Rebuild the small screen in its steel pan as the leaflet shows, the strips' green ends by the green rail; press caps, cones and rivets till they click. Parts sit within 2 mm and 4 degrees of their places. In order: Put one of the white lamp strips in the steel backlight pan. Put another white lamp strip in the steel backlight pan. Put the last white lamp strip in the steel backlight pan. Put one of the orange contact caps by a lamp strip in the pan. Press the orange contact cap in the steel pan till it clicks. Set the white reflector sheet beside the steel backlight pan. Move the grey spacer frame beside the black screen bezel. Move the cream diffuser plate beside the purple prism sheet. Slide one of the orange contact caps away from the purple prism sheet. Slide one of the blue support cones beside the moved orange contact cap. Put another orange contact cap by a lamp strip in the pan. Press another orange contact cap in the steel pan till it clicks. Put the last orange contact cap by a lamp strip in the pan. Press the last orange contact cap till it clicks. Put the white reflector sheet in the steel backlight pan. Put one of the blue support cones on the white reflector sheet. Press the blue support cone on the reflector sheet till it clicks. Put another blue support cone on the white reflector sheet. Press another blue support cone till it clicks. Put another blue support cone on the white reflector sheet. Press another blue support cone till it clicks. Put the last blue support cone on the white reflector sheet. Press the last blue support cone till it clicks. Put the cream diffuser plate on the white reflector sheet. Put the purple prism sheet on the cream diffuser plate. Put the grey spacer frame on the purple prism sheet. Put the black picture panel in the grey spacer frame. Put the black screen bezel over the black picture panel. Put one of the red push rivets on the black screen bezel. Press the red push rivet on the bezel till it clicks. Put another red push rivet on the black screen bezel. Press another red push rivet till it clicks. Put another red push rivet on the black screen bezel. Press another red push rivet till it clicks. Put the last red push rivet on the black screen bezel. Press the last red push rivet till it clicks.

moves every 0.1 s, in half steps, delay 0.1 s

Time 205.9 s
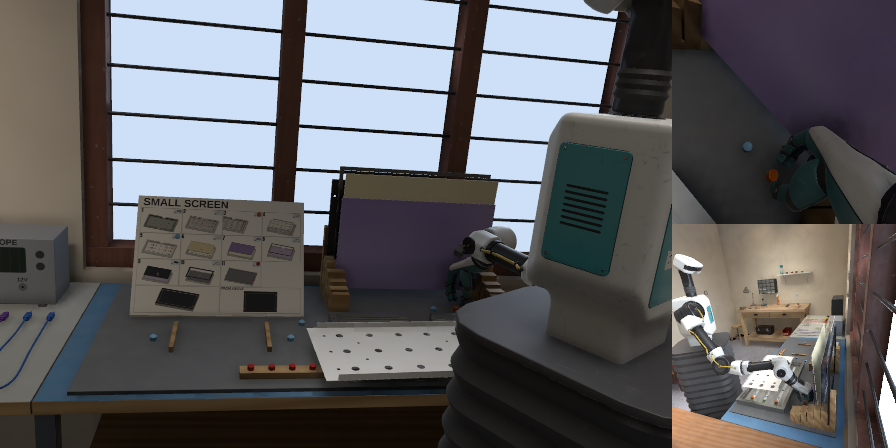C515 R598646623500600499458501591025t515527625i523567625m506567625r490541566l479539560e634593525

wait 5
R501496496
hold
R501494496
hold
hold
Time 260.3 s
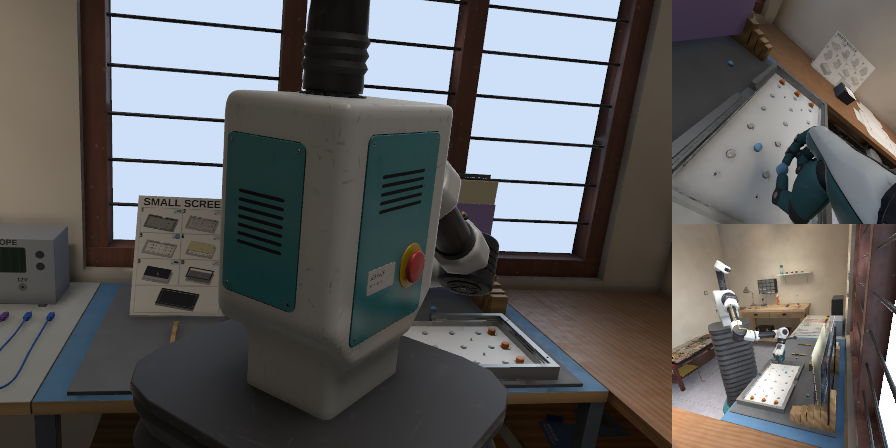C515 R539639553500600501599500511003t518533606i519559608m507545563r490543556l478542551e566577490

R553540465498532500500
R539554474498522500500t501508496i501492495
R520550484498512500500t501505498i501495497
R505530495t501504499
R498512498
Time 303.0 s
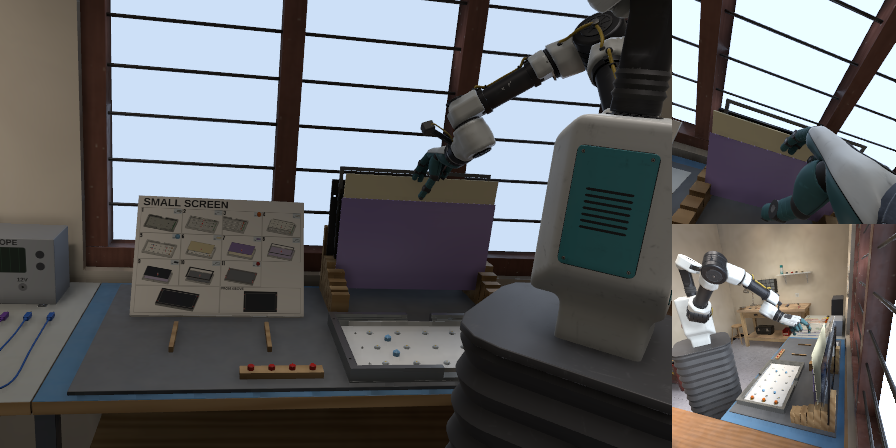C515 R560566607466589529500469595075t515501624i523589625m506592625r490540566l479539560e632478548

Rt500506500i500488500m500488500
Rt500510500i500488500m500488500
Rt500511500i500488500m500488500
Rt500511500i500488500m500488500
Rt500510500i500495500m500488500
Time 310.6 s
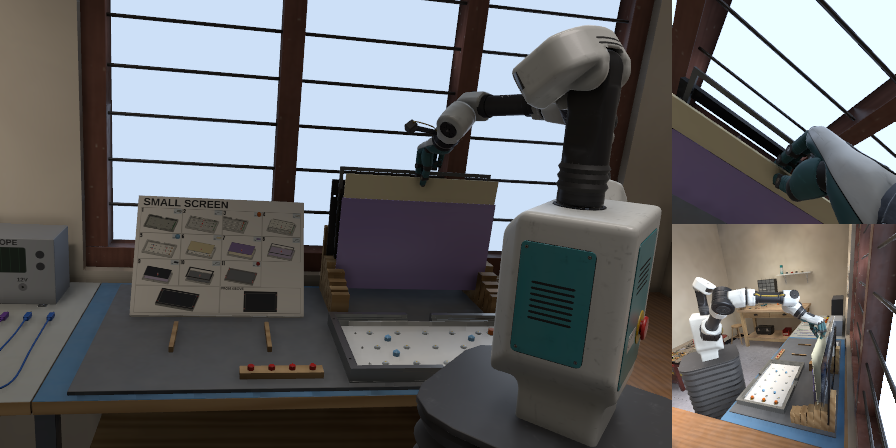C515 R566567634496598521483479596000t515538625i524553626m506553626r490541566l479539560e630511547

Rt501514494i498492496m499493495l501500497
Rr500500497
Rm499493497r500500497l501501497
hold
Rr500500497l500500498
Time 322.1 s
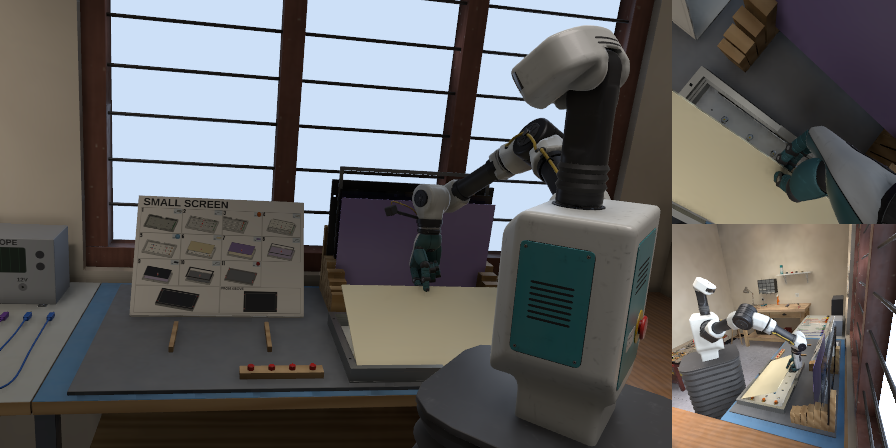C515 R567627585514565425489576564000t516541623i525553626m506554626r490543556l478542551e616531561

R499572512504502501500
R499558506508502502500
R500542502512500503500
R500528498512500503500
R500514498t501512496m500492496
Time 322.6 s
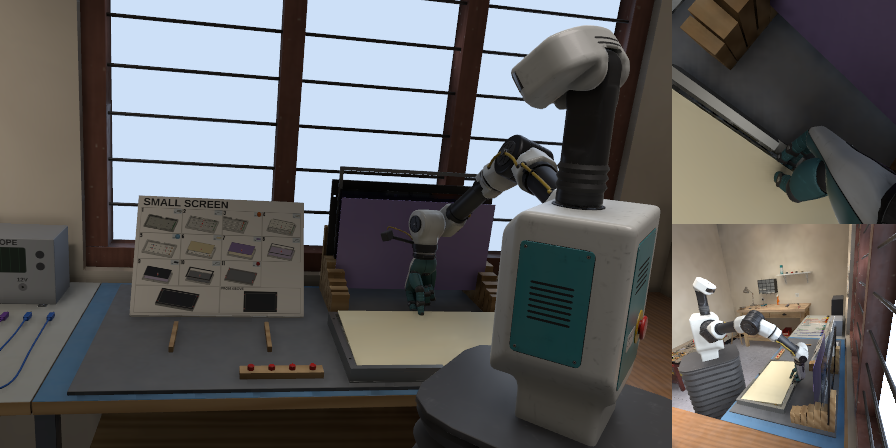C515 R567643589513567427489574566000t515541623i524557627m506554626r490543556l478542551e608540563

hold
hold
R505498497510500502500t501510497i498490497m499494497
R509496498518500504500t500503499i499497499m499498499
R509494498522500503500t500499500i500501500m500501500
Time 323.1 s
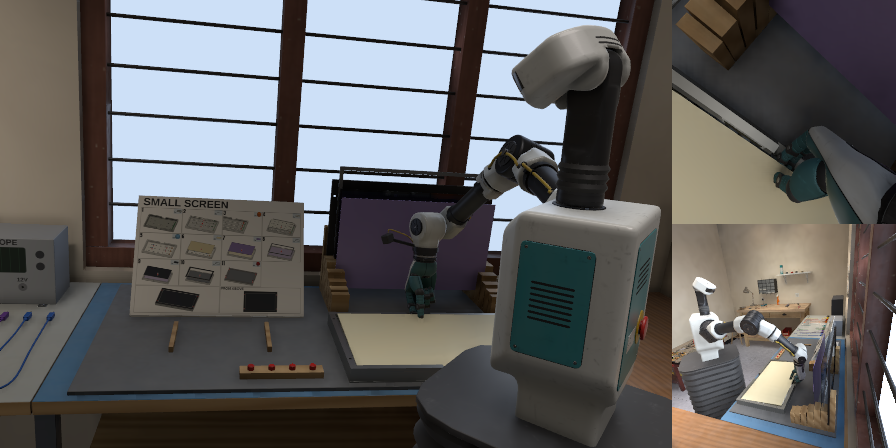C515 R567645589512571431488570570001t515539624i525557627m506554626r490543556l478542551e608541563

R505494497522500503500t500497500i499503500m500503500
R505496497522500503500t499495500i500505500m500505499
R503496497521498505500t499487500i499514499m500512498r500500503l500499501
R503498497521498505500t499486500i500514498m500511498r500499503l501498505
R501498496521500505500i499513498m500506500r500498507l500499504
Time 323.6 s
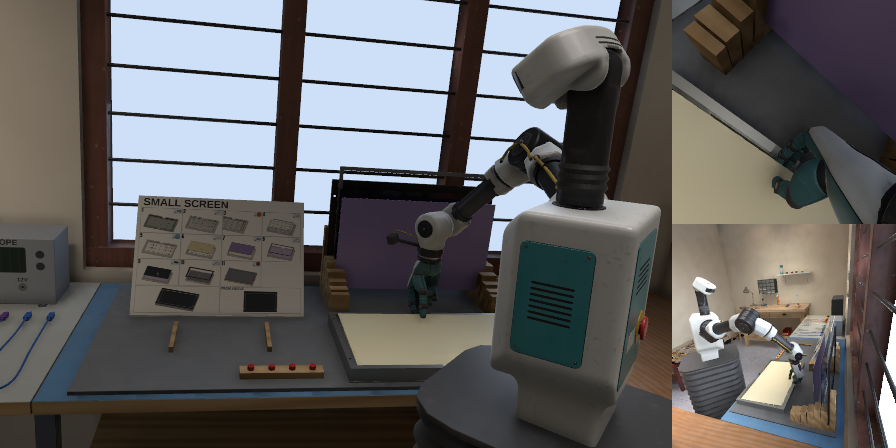C515 R568644589510582444486557581017t515530624i523561625m506564625r490542557l478541552e614536562

R501500496522500503500t500500501i500507498m500500501r500499503l500499503
R498498498522500503500t500504501i500497500m500498500r500500502l500500502
R498498498520500502500i501494501r500500502
R498498498518500504500l500500502
R500498498512500503500r500500502
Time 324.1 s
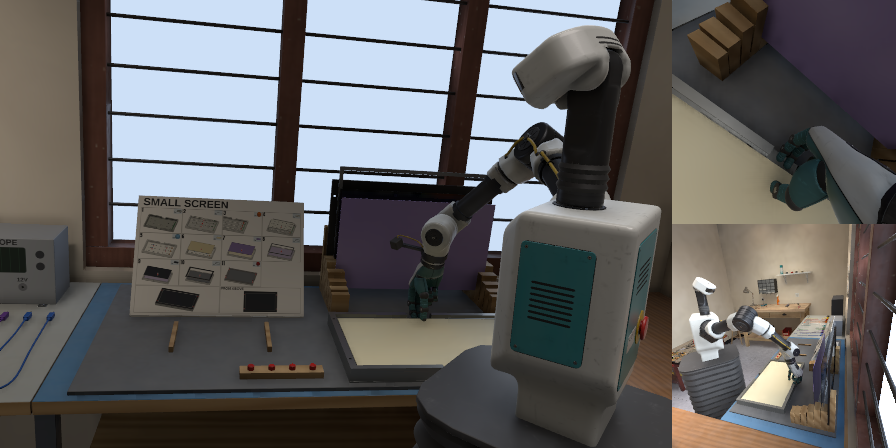C515 R568646590507591460485541590024t515528625i524567625m506566625r490541563l478540557e617533561

Rr500500502l500500502
hold
Rr500500502l501500501
Rr500499501
Rl501499501
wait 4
R503496497
hold
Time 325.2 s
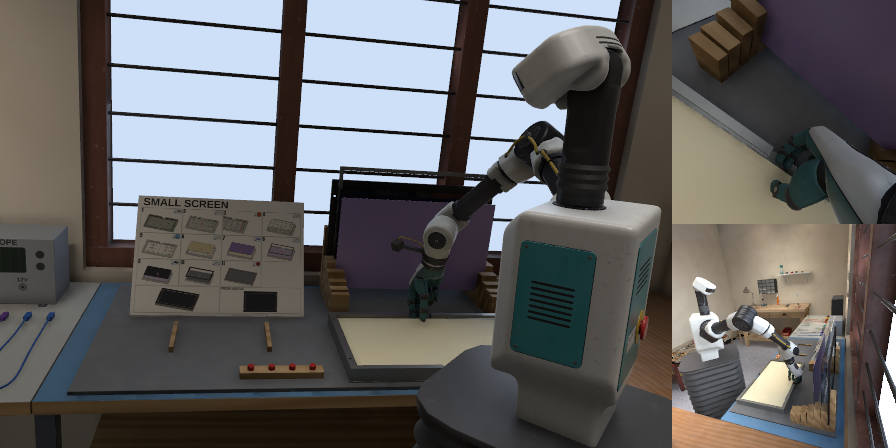C515 R568646590507593463484538591023t515528625i524566625m506566625r490540566l479539560e617533561

hold
hold
R500488500
R502480502
R502464502
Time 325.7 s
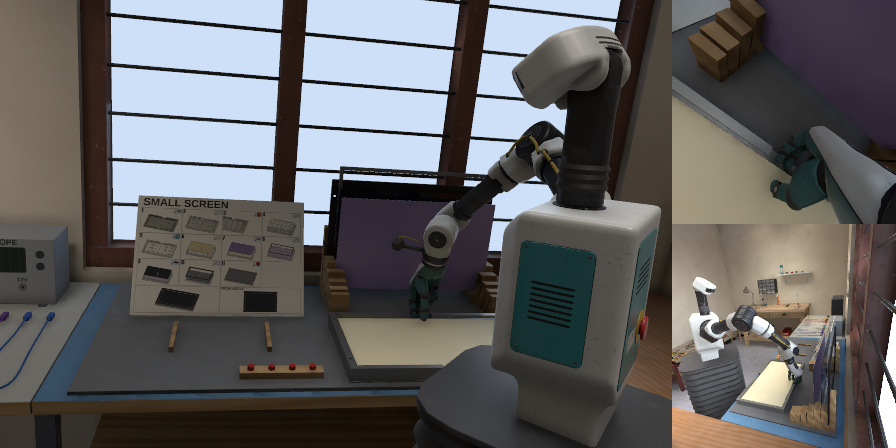C515 R568645591506593463484538591023t515528625i524566625m506566625r490540566l479539560e617533561

R502450500
R500440500
R500436498
R501418496
R501400496
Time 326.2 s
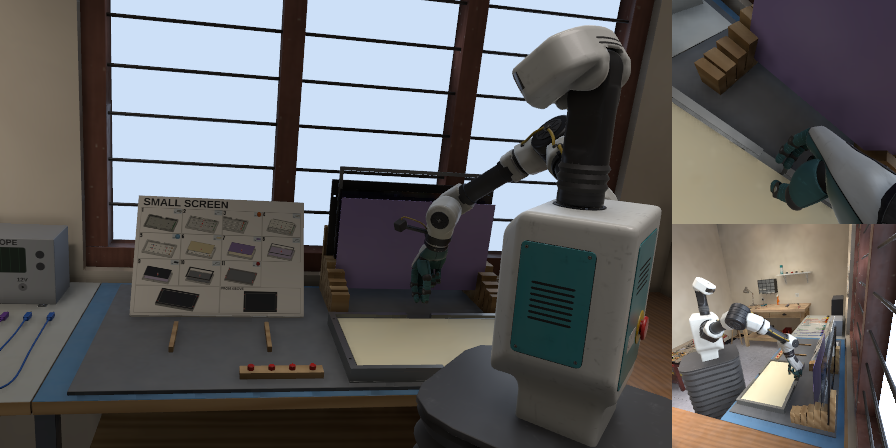C515 R568632591506593463484537591023t515528625i524566625m506566625r490540566l479539560e624529559

R500386498
R500386498
R499384504504500499500
R499388514510500500500t500502499
R499402531522500503500t500501500i500499500m500499500
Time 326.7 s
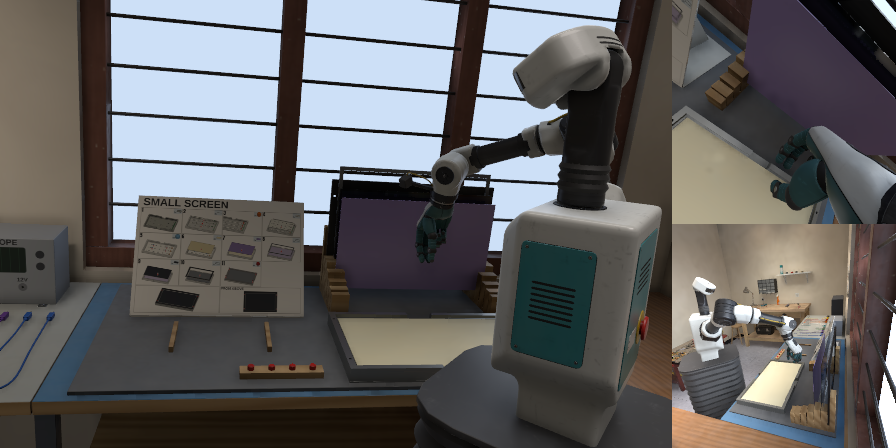C515 R568605593506594465484535592022t515528625i524566625m506566625r490540566l479539560e635522553

R498424545532500505500t500501500i499500500m499500500
R498444553538500506500t500505499i499498500m500498500l500500499
R498458555538500506500t500501500i500498500l500501500
R498464555538500506500t500504499
R498466555539500507500t500498500i500501500m500501500
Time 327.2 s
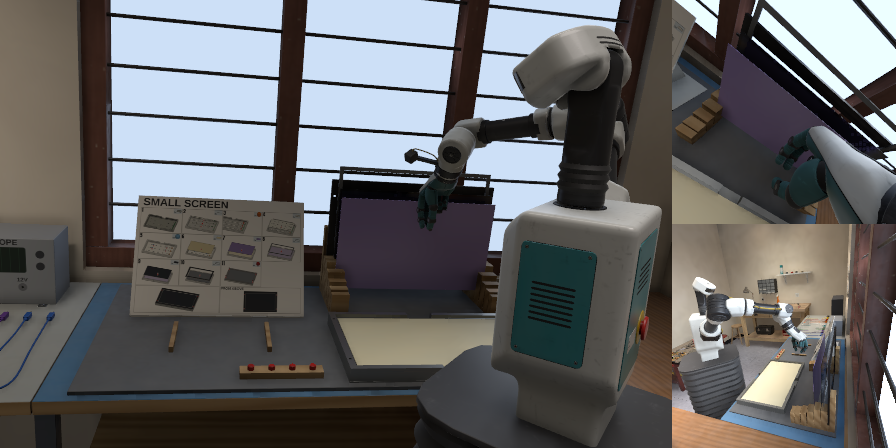C515 R568589606502600492483508598017t515532624i524564625m506564625r490540566l479539559e638516548

R498466555539498507500t500503499i500499499m500498499
R498466553539500507500t500498500i500501500m500501500l500499500
R498466555539500507500t500503500i500498500m500498500
R498466555539500507500t500499501i500498501
R498470553540500505500t500502500i499500500m500499500
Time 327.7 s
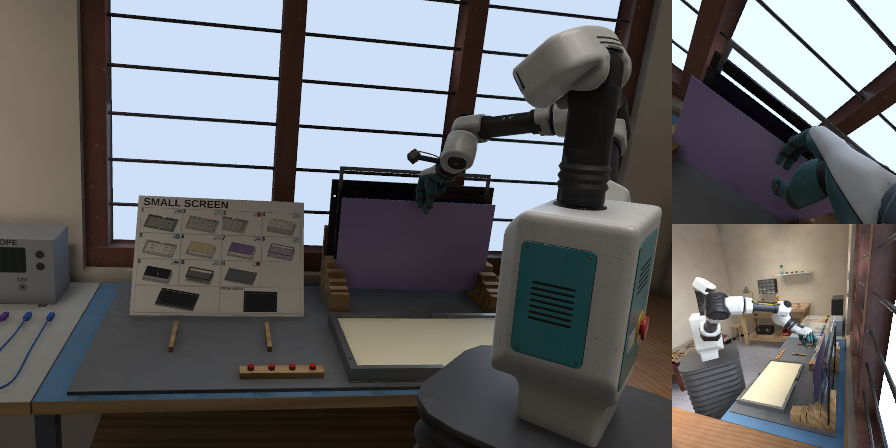C515 R567581622495597525483474595015t515533624i524563625m506563625r490540566l479539560e638515547

R499474551538500506500t500498500i500501500
R499486541530500505500t500499500i500499500m500499500
R500498527520500502500
R499500512
R500498502504500501500
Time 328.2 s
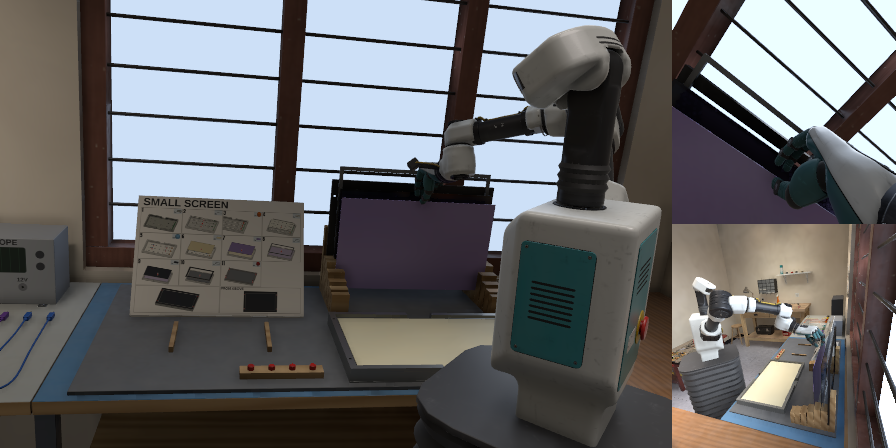C515 R567578634492587548484451586015t515532624i523562625m506561625r490540566l479539560e634513548

hold
hold
hold
R497508495
R495518495
R495524495
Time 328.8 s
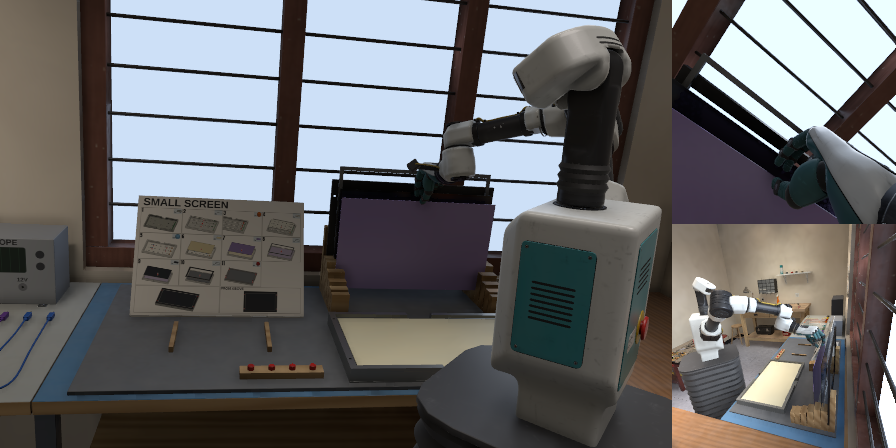C515 R567578634492587549485450585015t515532624i523561625m506561625r490540566l479539560e633513548

R497520497t500504500i500495500m500496500
R500510500
R500500500t500504500i500495500m500496500
R500494500t500504500i500495500m500496500
Ri500495500m500496500
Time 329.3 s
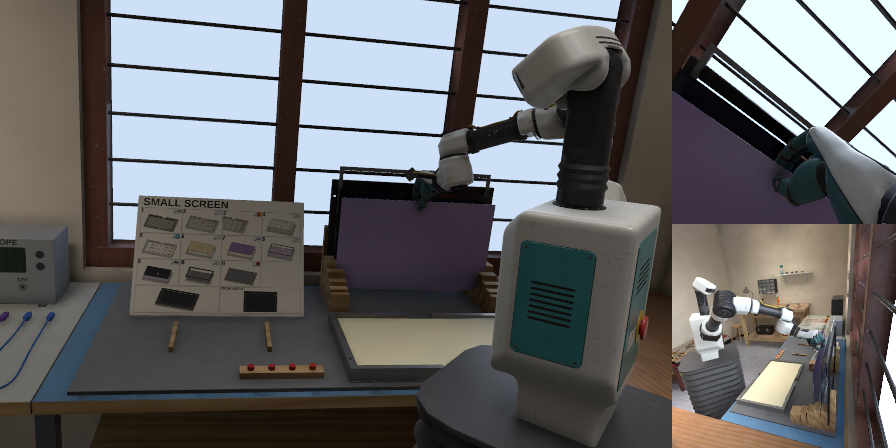C515 R566583634492587549485450585007t515535624i523557625m506557625r490540566l479539560e631514549

Rt500504500i500495499m500496500
Rt500502500i500498499m500496500
Rt500504499i499497499m500499499
Rt501509496i499495498m500498498r500501498l501501498
Rt501514495i498493498m499496497r500500497
R501486496i498493497l501500497
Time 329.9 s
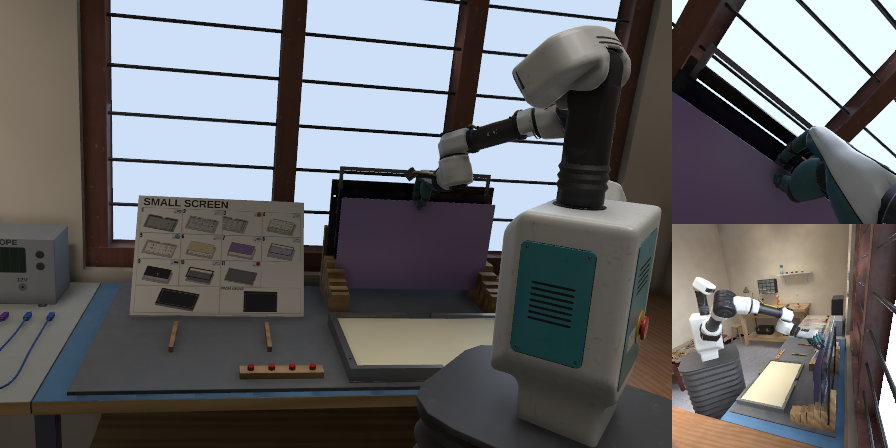C515 R566583634492587549485450586000t515539624i524552625m506553625r490540565l479539559e630514549

R501468496i498492497m499495498r500500497l500500497
R501446496r500500497
R501434496500500500500r500500497l500500498
R500434498492500498500r500500497l500501498
R500448502480500496500
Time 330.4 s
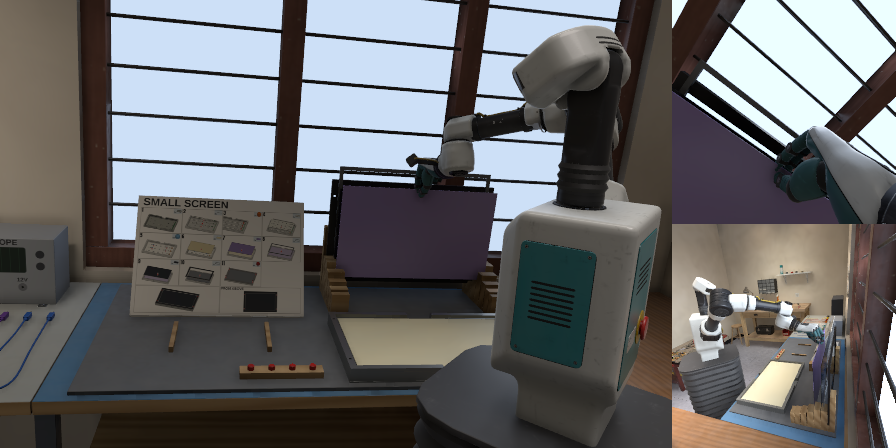C515 R566573634492587548485451586000t515539624i524552625m505553625r491540560l479539555e633512547

R498458508470500495500r500501497l500501498
R497458512466500495500
R497458503464500494500
R500462484466500495500r499501499l500501498
R503470451468498497500
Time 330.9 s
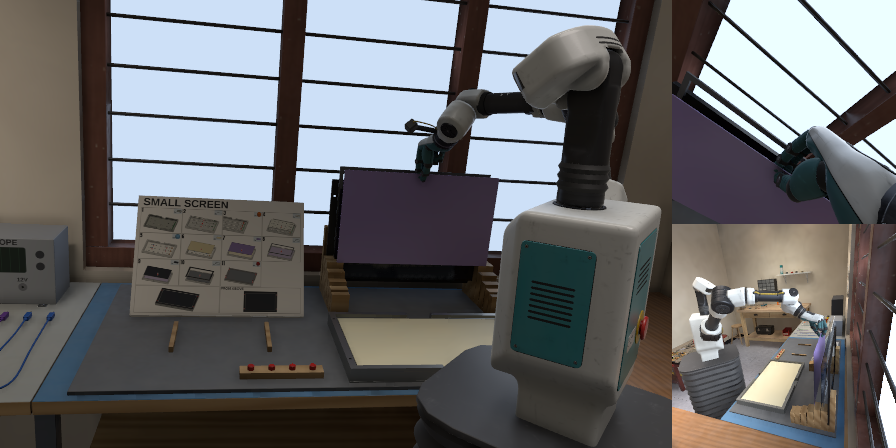C515 R566564635497597523484476596000t515540624i524551625m505552624r491541557l479541552e630509546

R511480414474498496500
R514492390476498497500t502513495m500495497r500502499
R515500385478500497500
R513510388476500497500
R510522390475500494500
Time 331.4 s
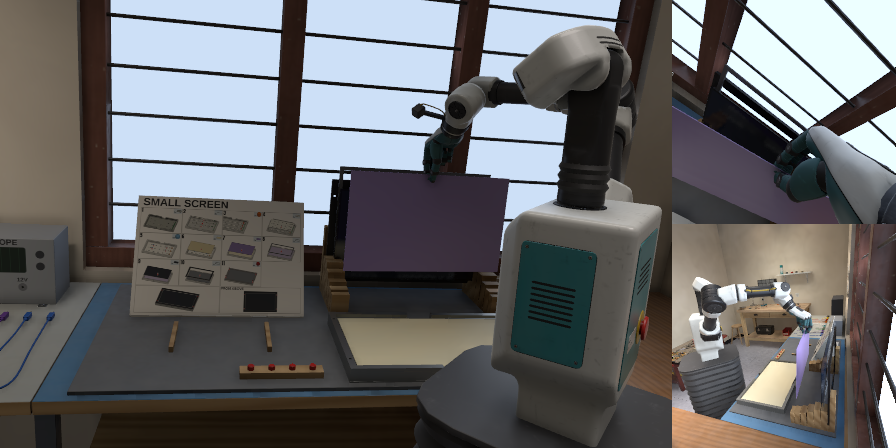C515 R568561615499600504483496598000t515540624i523550625m506552624r490543556l478542551e637507542

R508530391471498493500
R505536393471498493500
R507540393471498493500
R507542393471498493500
R506540397471498493500
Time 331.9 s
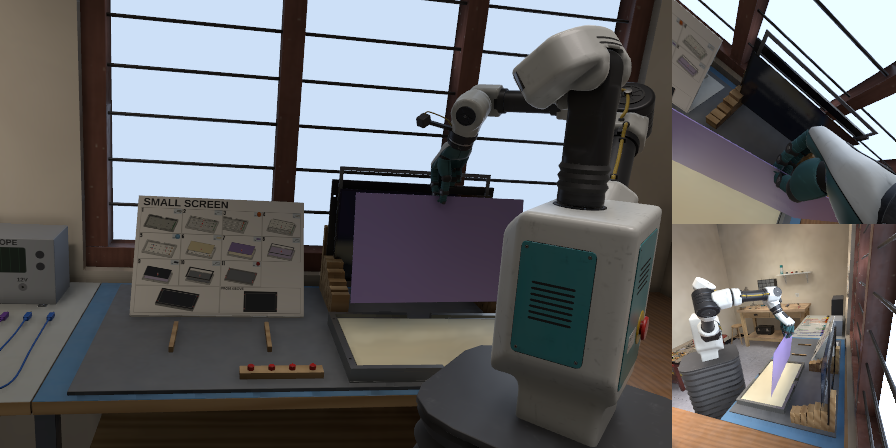C515 R571569588504598481482519596000t515540624i523550625m506552624r490543556l478542551e646510540

R506540399471498493500
R504536407473498494500
R503530421477498495500
R503524433482498496500
R503520448486498497500m500496499
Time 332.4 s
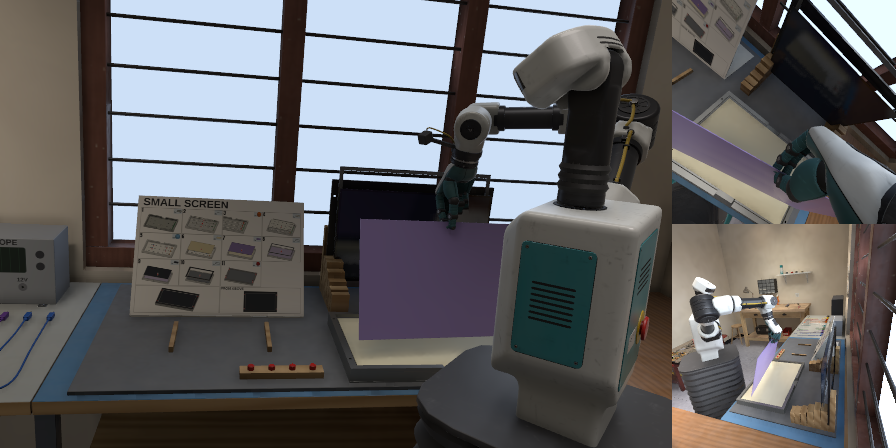C515 R573580562510590458481543588000t515539624i523550625m506552624r490543556l478542551e650515542

R502512462488500497500
R499506475492500498500
R500502484
R498500489498500500500
hold
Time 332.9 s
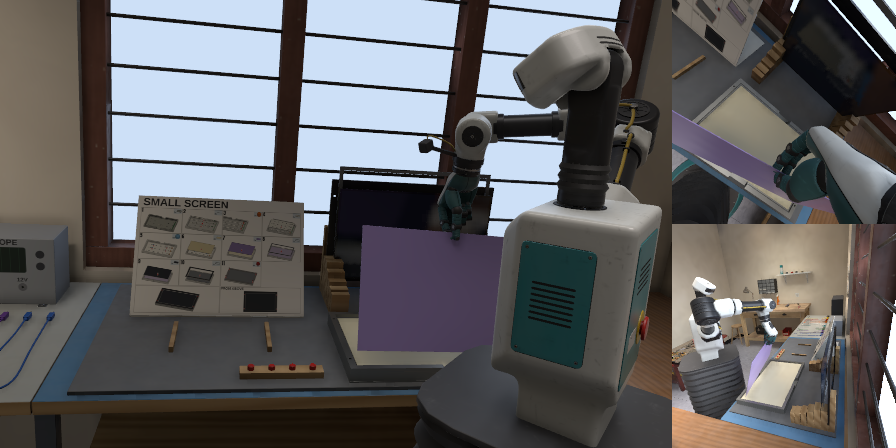C515 R574583554511587452482549585000t515539624i523550625m506552625r490543556l478542551e651517543

R499498496498500500500
hold
hold
hold
hold
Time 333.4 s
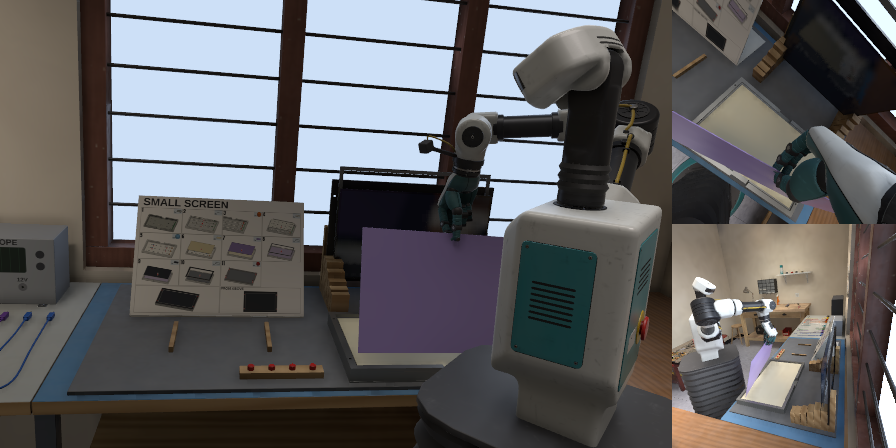C515 R574583554511587451482550585000t515539624i523550625m506552625r490543556l478542551e651518543

hold
hold
hold
hold
R496498499
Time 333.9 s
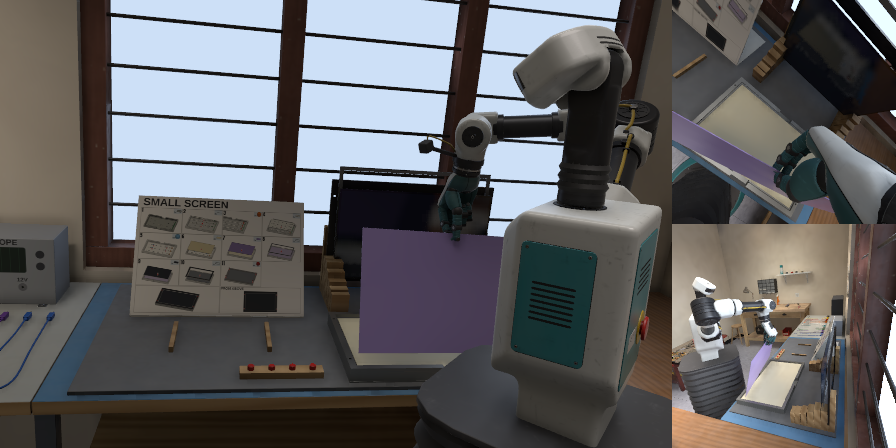C515 R574583554511587451482550585000t515539624i523550625m506552625r490543556l478542551e651518543

hold
hold
hold
R497498497500502498500
R494500499501504494500
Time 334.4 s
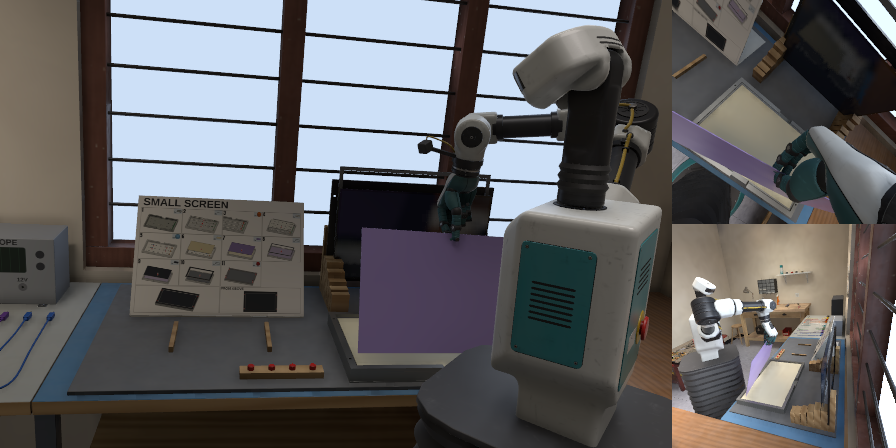C515 R573583554511587451482550585000t515539624i523550625m506552625r490543556l478542551e650517543

R494500499502506490500
R494502501503506488500
R494502501503508488500
R494504501503508488500
R496508501502506490500
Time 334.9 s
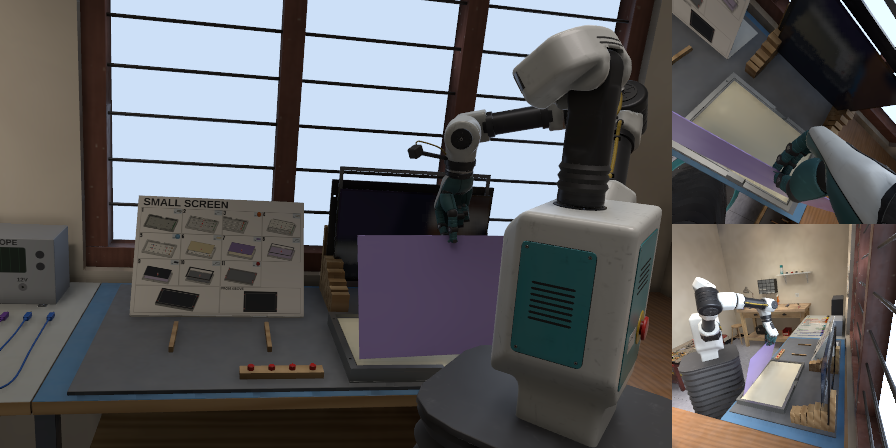C515 R572584555516586452491550586000t515539624i523550625m506552625r490543556l478542551e643509541

R496512499
R495512497
R495510495t502514495i499495499m500495498
R493506494
R491504496500502502500
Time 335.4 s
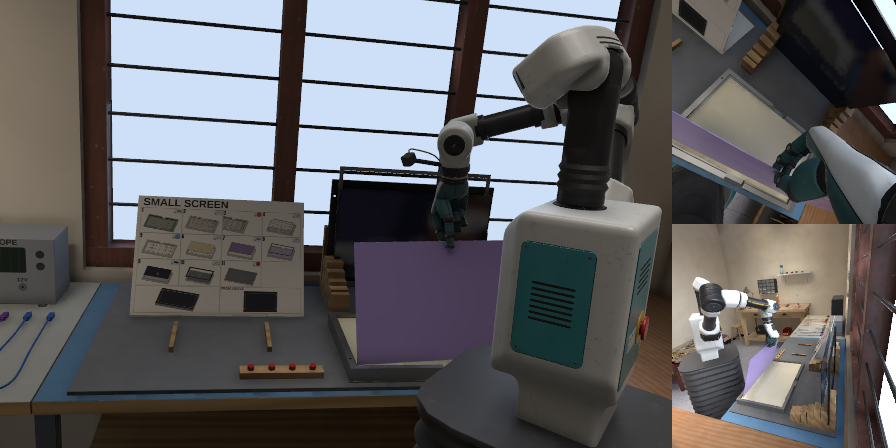C515 R571588555518586452494549587000t515539624i524551625m506552625r490543556l478542551e638506541

R495502497499502504500
R501504496499502506500
R503506495499502506500
R505508497499502506500
R504508499499502506500t504514495i498495498m499496498
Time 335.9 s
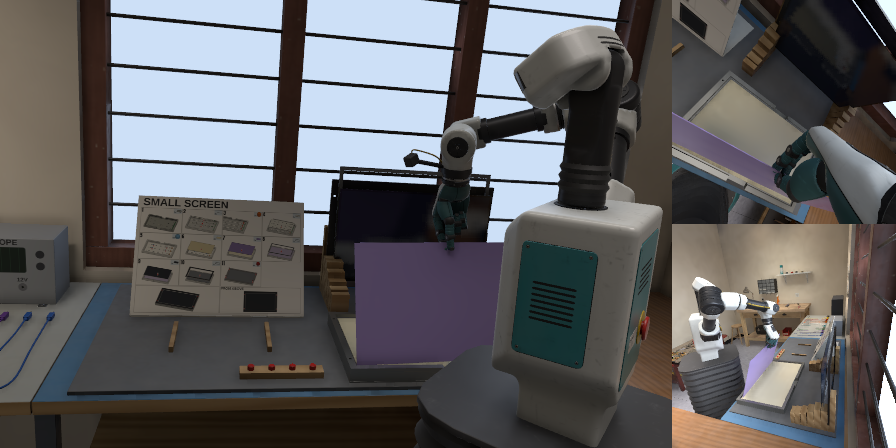C515 R572589555514586452494550587000t514539624i524550626m507552625r490543556l478542551e640508542

R502508502
R501508506500502502500
R502508511
hold
hold
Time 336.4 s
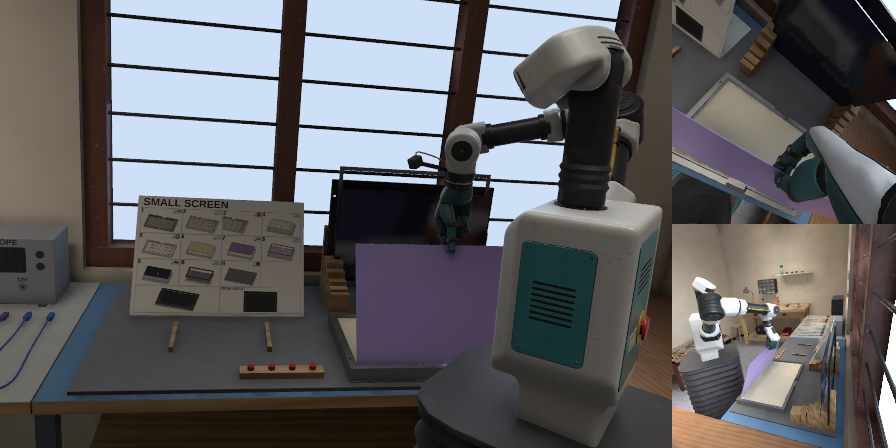C515 R573591557511586451494550586000t514540624i523551626m506552625r490543556l478542551e644514545

hold
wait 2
R498490498
R498480498
R498470498
R498468498t505514495i499493497
